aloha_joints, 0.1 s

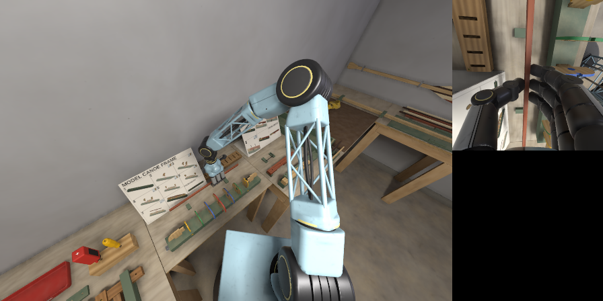R joints -3 48 45 117 -52 44 -143, 493 345 142, -5 -7 -100, -69 -72 8, 3, tips 0 -16 175, 30 10 178, 0 10 178, -30 11 178. Torso joints 652. Base. Camera 19 214 951, 66 9 -74, 13 -99 0
[-0.059, 0.830, 0.791, 2.043, -0.903, 0.768, -2.494, 0.02, 0.000, -0.016, 0.175, 0.030, 0.010, 0.178, 0.000, 0.010, 0.178, -0.030, 0.011, 0.178, 0.652, 0.000, 0.000, 0.000]

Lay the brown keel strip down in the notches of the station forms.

[0.000, 0.750, 0.830, 2.146, -0.873, 0.747, -2.496, 0.00, 0.000, 0.008, 0.162, 0.030, -0.003, 0.172, 0.000, -0.003, 0.172, -0.030, -0.002, 0.172, 0.652, 0.000, 0.000, 0.000]
